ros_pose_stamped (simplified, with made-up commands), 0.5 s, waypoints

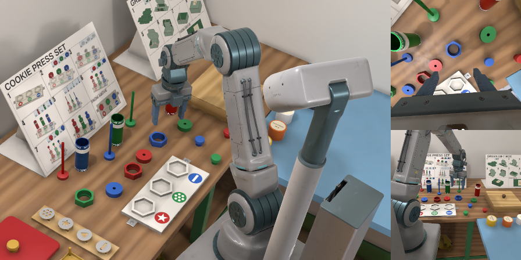R 491 -201 129, -1 0 -100, -42 -91 0, 76. Base. Camera -344 1018 1367, 39 -65 -65, -78 -61 13
pose: {position: {x: 0.4908, y: -0.2007, z: 0.1295}, orientation: {x: 0.976, y: -0.217, z: -0.003, w: 0.000}}
gripper: {position: 0.0760}
base: {forward: 0.0000, left: 0.0000, turn_left: 0.000}

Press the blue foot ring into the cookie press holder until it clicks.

pose: {position: {x: 0.5207, y: -0.2092, z: 0.0722}, orientation: {x: 0.966, y: -0.258, z: 0.001, w: 0.002}}
